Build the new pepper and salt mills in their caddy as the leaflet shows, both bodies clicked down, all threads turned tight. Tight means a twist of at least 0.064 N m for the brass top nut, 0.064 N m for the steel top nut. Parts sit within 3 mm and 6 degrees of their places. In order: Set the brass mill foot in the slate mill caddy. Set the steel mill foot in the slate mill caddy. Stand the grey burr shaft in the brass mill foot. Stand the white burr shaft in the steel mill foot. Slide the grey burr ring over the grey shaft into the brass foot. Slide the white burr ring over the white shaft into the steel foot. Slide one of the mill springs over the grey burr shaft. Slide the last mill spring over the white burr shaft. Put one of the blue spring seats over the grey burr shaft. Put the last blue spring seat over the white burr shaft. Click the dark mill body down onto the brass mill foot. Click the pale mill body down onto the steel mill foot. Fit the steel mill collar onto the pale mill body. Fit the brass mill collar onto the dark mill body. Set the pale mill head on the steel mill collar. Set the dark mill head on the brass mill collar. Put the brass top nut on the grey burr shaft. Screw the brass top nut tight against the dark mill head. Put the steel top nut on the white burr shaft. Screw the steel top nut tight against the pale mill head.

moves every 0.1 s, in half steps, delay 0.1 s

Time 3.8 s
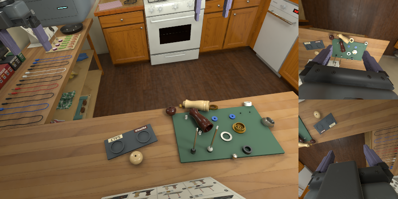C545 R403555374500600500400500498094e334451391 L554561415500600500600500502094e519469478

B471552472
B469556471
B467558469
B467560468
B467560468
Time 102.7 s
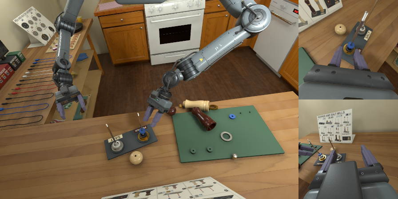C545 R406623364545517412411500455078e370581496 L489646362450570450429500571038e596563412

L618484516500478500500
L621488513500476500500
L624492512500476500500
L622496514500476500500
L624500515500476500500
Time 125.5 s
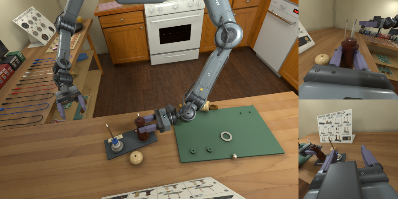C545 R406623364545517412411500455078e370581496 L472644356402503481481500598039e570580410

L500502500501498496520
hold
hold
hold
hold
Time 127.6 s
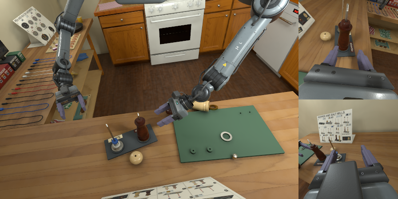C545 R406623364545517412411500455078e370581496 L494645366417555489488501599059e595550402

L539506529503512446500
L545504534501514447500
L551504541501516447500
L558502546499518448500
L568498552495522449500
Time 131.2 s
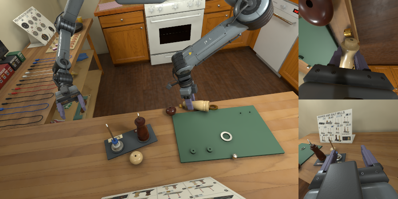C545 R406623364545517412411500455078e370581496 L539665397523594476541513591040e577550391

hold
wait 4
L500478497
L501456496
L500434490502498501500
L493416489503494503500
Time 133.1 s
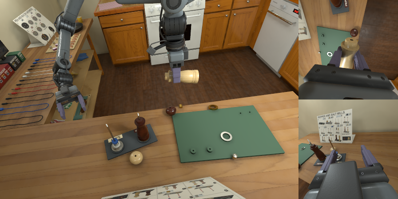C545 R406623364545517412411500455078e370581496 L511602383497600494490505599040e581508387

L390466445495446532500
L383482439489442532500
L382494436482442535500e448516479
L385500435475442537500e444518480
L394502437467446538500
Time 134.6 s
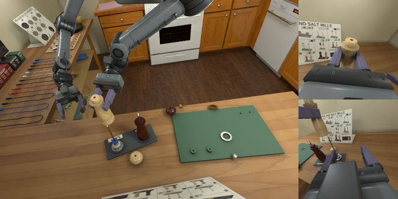C545 R406623364545517412411500455078e370581496 L445598344476517405403499525040e523531382

L500502500496498499500
L502500501
hold
hold
L500502497
L500504497501500498500
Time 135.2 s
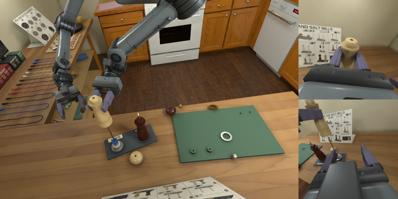C545 R406623364545517412411500455078e370581496 L444598344477514404403500523040e522532383

L498508499
L500510500
L500510500
L500508500502500501500
L499510502
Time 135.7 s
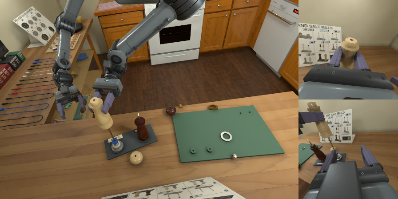C545 R406623364545517412411500455078e370581496 L444601343477515404403500523040e521533383

L500516500
L500534500
L500554500
L499576502
L500590500
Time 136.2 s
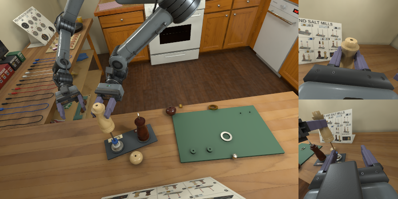C545 R406623364545517412411500455078e370581496 L444608343477515404403500523040e517536385

L502598501
L502596501
L502580501
L500562500
L500542500
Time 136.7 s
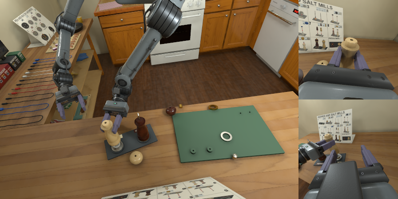C545 R406623364545517412411500455078e370581496 L444633343477515404403500523040e507550395

L502526501
L500512500
hold
hold
hold
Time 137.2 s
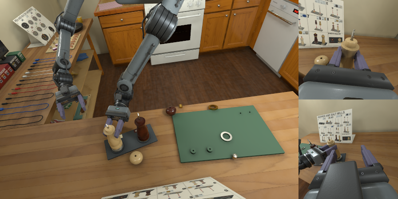C545 R406623364545517412411500455078e370581496 L444640343477515404403500523040e505556398

hold
L500500500
L500504500
L500510500
L500512500
L500514500
L500516500e505516507
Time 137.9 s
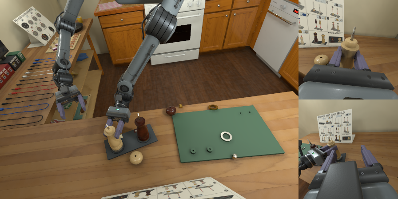C545 R406623364545517412411500455078e370581496 L444642343477515404403500523040e504557400

L500514500e510516503
L501510498e509512502
L502510501e506510502
L502514501e507514503
L500518503e508516506
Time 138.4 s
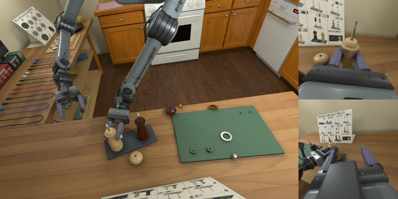C545 R406623364545517412411500455078e370581496 L444644343477514404403500523040e506560401

L502520504e507516508
hold
hold
hold
L502510504
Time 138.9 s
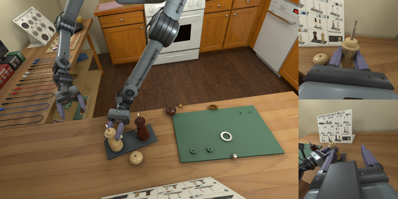C545 R406623364545517412411500455078e370581496 L444644343477513403403500523040e507562401

L503502503505500497519
L502500501
hold
hold
hold
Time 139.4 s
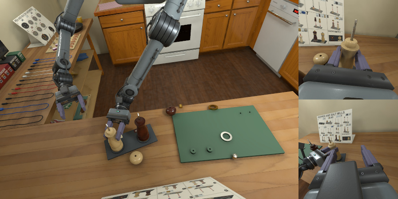C545 R406623364545517412411500455078e370581496 L444644343477515404403500523058e507561400

hold
hold
hold
L505496519
L510494539
L514492555
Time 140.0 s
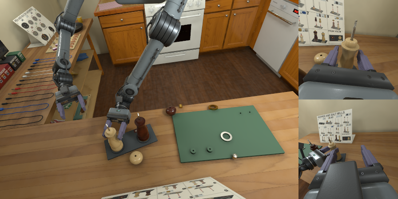C545 R406623364545517412411500455078e370581496 L444644345477515404403500523059e508560400

L520492568500500500505
L530494581502498501500
L539498585
L545500578503496500500
L550502566504494498500
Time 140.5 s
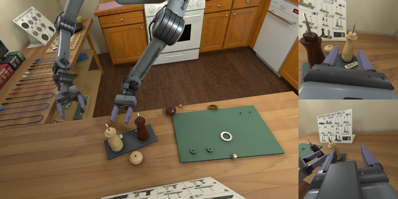C545 R406623364545517412411500455078e370581496 L453642367478516404403500522059e512559396

L564502552506490499500
L580504541508488499500
L602508526513484497500e559500478
L621508513515478497500e571494475
L629508499517476498500e585490474
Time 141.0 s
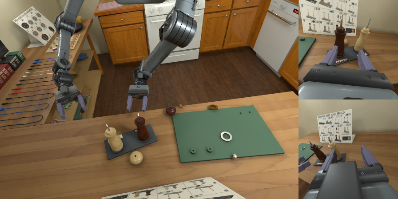C545 R406623364545517412411500455078e370581496 L472643378488524404401500513064e522560393

L630508492518476499500e600490478
L631508487520474501500e618490485
L628508485519474502500e629490496
L626510478519476502500e635488508
L625510472519476502500e633480517
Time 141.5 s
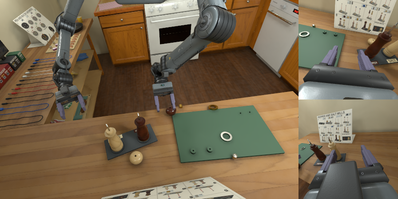C545 R406623364545517412411500455078e370581496 L508645376510541409401500489064e551557388

L624508464519474505500e623470522
L619508457519474505500
L614508448519476505500
L609510441518476507500
L606510436517476508500
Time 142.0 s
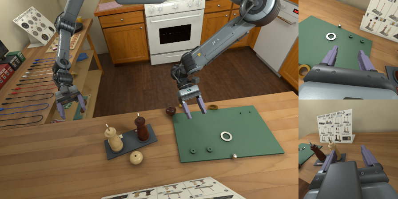C545 R406623364545517412411500455078e370581496 L541648365528558423406500466064e586549395

L600512434517478508500
L586516441512482507500
L566522453508484506500
L539526470506490505500
L520524485503496503500
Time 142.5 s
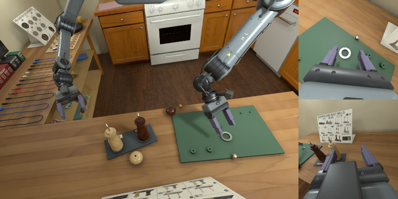C545 R406623364545517412411500455078e370581496 L567652349538569438415500448064e602550409

L507514495502498501500
hold
L498500499
hold
hold
L497518500
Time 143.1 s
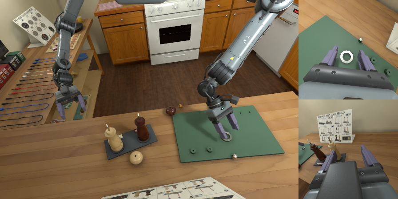C545 R406623364545517412411500455078e370581496 L569656347538571441416500446064e602551409

L497536500
L497538500
L500528500
L502516501
hold
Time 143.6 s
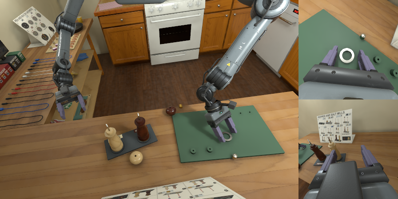C545 R406623364545517412411500455078e370581496 L569663347538571441416500446064e598555408

hold
L500500500500500500460
L500500500500500500460
L500500500500500500460
L500500500500500500460
L500500500500500500460
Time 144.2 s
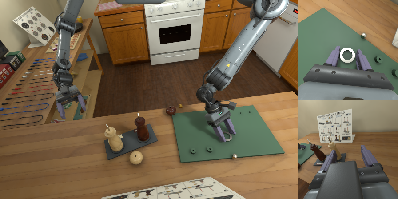C545 R406623364545517412411500455078e370581496 L569664347538571441416500446047e598555408

L500500500500500500490
L500500500500500500490
L500500500500500500490
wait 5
L500482500
L496460499
L484440497500506500500
L464426497500512500500
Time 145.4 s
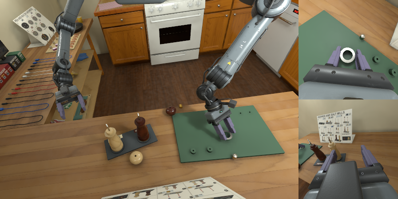C545 R406623364545517412411500455078e370581496 L569660347538571441416500446046e600553408

L440412495500518500500
L421404496500524500500
L408406493498528499500
L400416494498530499500
L389430495500534500500
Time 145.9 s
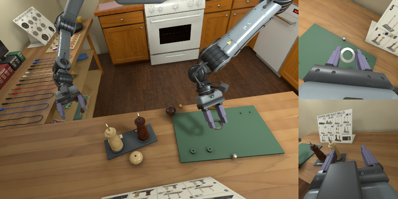C545 R406623364545517412411500455078e370581496 L551636346526571434407500464046e604546409

L380444493500536500500
L374462493500538500500e456502462
L372476497500538500500e451500458
L374486496500538500500
L374496496502540501500
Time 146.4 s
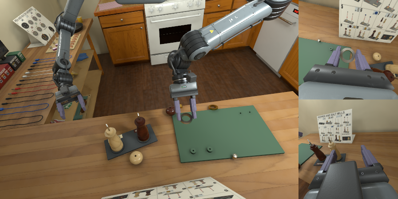C545 R406623364545517412411500455078e370581496 L518622345502570429400500497046e594547400

L373498498500540500500
L373496498500540500500
L373494498502540501500
L373492498500540503500
L375488499499538502500e427490469
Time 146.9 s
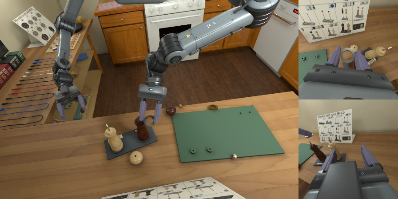C545 R406623364545517412411500455078e370581496 L483621344476571434406500535046e577548390

L376484500500538500500
L388482499500536500500
L405488500500530500500
L433496500500522500500
L459502500502514501500
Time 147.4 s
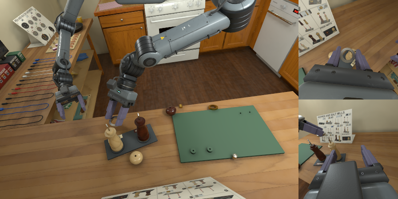C545 R406623364545517412411500455078e370581496 L451617344455571446423501564046e557546384

L483504502
hold
hold
hold
hold
L496500499
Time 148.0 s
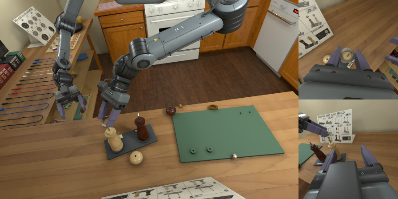C545 R406623364545517412411500455078e370581496 L445618344451571449427500569046e554546384

L490502500
L488504498
L491504498
L497506500
L499508502
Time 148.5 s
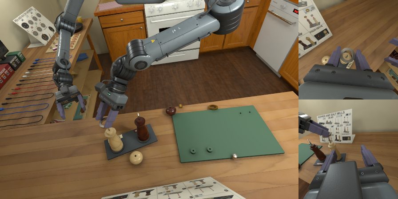C545 R406623364545517412411500455078e370581496 L443618344451571449427500569046e551547383

L500510500
L500514500
L500528500
L500542500
L499546502
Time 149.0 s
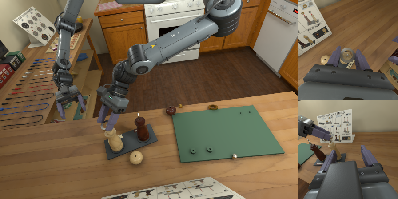C545 R406623364545517412411500455078e370581496 L443624344452571449427500569046e551549384

L500544500
L500536500
L500524500500500500512
L500510500
L500502500
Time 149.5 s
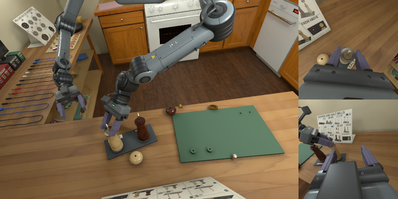C545 R406623364545517412411500455078e370581496 L443634344451571449427500569048e548553386

hold
hold
hold
L511490512
L523480526
L531478535
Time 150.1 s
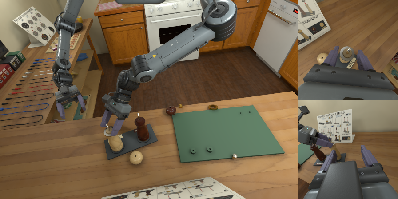C545 R406623364545517412411500455078e370581496 L444632346451571449427500569058e549553386

L533482545500500500505
L541490567498498499500
L550498584497496500500
L556504589499494502500e551502513
L563508582497492503500e548500513
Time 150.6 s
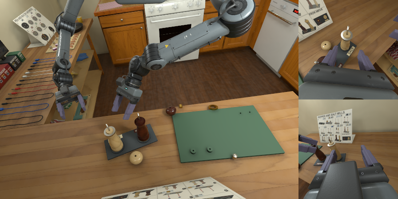C545 R406623364545517412411500455078e370581496 L458629366453570447425500567063e565552388

L572512571496488505500e548496513
L581516563495486503500
L581516550493486505500
L578516537493484505500e507500503
L576514530493484505500e507524513
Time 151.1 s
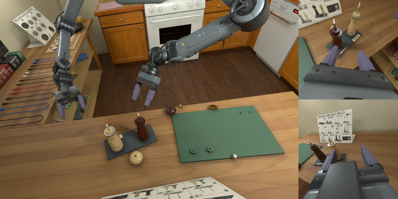C545 R406623364545517412411500455078e370581496 L477632381457566439418500558063e573551390

L580516531492484504500e516552531
L587518529492484504500e531570554
L590518529490482502500e547574572
L594518527489480504500e559568586
L597520527489480504500e569554597
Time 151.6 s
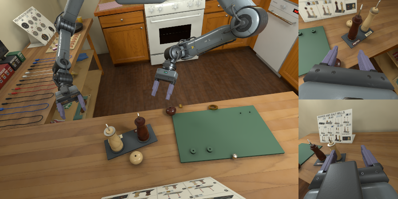C545 R406623364545517412411500455078e370581496 L501637390465561429410500544063e581563401

L600522522487480503500e577540608
L607522520487478503500e579524615
L615522516486476504500e571508609
L622524508486474504500e557498598
L627528499486472501500e545494585
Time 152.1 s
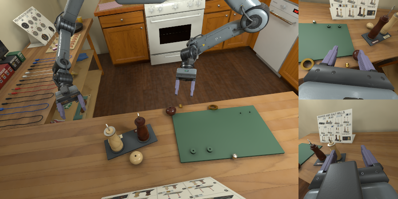C545 R406623364545517412411500455078e370581496 L534643395482550416402500521063e605571434

L627530489486470501500e533494570
L618534485486472501500e521498560
L599538485489476501500e509506556
L574540488492482501500e501514550
L543536494496490499500e494518539
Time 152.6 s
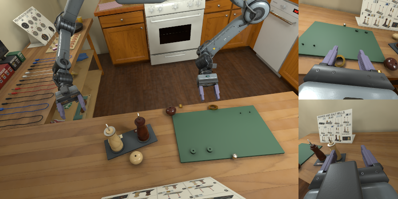C545 R406623364545517412411500455078e370581496 L562652392500541409400500500063e610571449

L520528498498494499500e491516527
L506514499
hold
L500500500
hold
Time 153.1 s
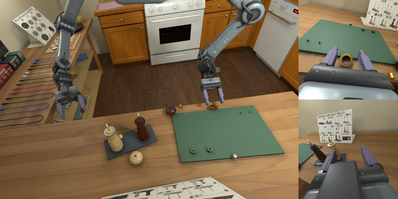C545 R406623364545517412411500455078e370581496 L566657391504539408400500496063e609574455

hold
L500518500503500500500e496506512
L500534503504500501500e492512522
L499536504e489516527
L500530500e488516524
L501516498e493508515
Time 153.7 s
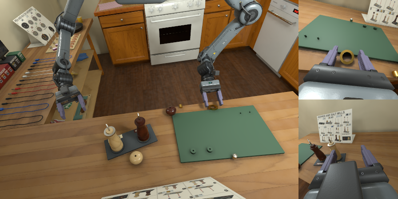C545 R406623364545517412411500455078e370581496 L566663392504541409400500496063e608576458

L502504501
L502500501
L500500500500500500460
L498500499500500500460
L500500500500500500460
hold
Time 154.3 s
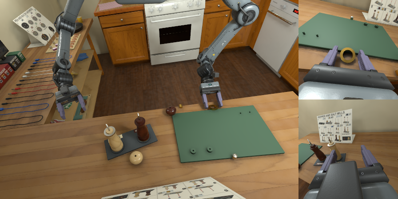C545 R406623364545517412411500455078e370581496 L566665392504541409400500496063e606578460

hold
L500500500500500500460
L500500500500500500490
L500500500500500500490
L500500500500500500490
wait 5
L500482503
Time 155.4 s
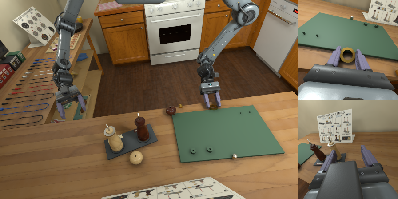C545 R406623364545517412411500455078e370581496 L566665392504541409400500496046e606577461

L497464507e521478506
L488454508503504500500e525472510
L472450509504510501500e527468501
L451448507506518499500
L429450505508524499500
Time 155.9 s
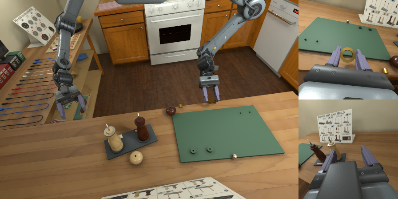C545 R406623364545517412411500455078e370581496 L560652394497544410400500503046e613570460

L410452497510528500500
L397452484511530499500
L390452473513532497500
L390452465513534497500
L391454460513532497500
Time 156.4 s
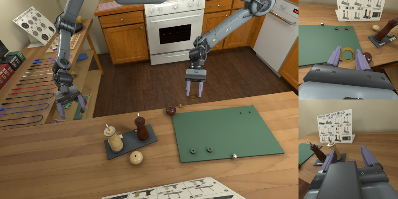C545 R406623364545517412411500455078e370581496 L532639389474554420405501531046e615565451

L392454456513530497500
L392456452511530496500
L395456449509530495500
L396458444509530495500
L400460440509528495500
